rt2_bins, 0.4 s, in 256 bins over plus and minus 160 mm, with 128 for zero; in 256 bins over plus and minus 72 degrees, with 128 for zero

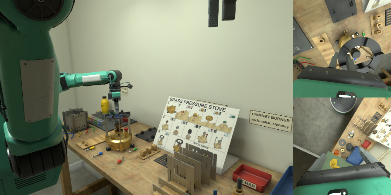R 402 -532 602, 0 0 -100, 65 76 0, 110. L 540 254 192, -3 -8 -100, -38 -92 8, 27. Base. Camera 36 -802 548, 55 80 -23, 82 -57 -4

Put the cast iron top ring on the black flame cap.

0 128 128 128 128 128 128 0 128 127 126 133 126 128 255 128 128 128
